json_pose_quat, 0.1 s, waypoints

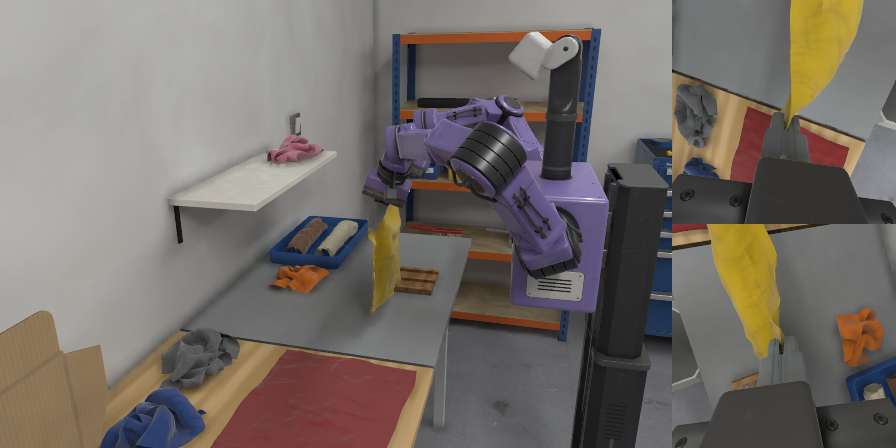R 435 -115 309, 34 40 -85, 94 -15 31, 3. L 436 101 310, 34 -20 -92, -94 -6 -34, 2. Base. Camera 148 1323 732, 28 -90 -32, -96 -29 -3
{"right": {"position": [0.435, -0.115, 0.309], "rotation": [0.031, -0.707, -0.652, -0.272], "gripper": 0.003}, "left": {"position": [0.436, 0.101, 0.310], "rotation": [0.050, -0.703, 0.683, -0.195], "gripper": 0.002}, "base": [0.000, 0.000, 0.000]}

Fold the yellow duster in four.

{"right": {"rotation": [0.029, -0.703, -0.657, -0.271]}, "left": {"position": [0.435, 0.101, 0.310], "rotation": [0.043, -0.703, 0.682, -0.196], "gripper": 0.003}, "base": [0.001, 0.000, 0.000]}
